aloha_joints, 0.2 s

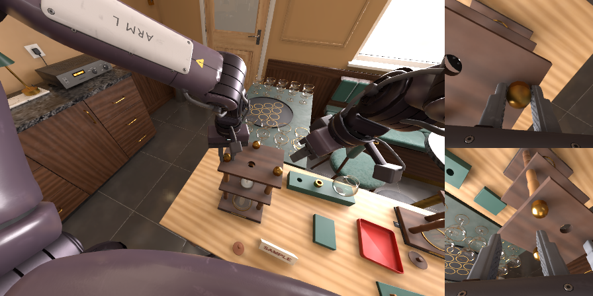R joints 147 53 -115 131 -69 25 136, 409 -146 439, 28 19 -94, -57 82 0, 40. L joints 145 13 -133 113 -44 39 -159, 426 57 356, 0 0 -100, -26 97 0, 27. Torso joints 777. Base. Head 11 49. Camera 132 14 745, 64 13 -76, 19 -98 0
[2.525, 0.220, -2.323, 1.974, -0.771, 0.676, -2.773, 0.24, 2.565, 0.926, -2.013, 2.292, -1.201, 0.439, 2.378, 0.36, 0.777, 0.000, 0.000, 0.000, 0.195, 0.854]

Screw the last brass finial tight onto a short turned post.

[2.526, 0.218, -2.322, 1.972, -0.772, 0.679, -2.773, 0.34, 2.565, 0.926, -2.013, 2.292, -1.201, 0.439, 2.378, 0.36, 0.777, 0.000, 0.000, 0.000, 0.195, 0.853]
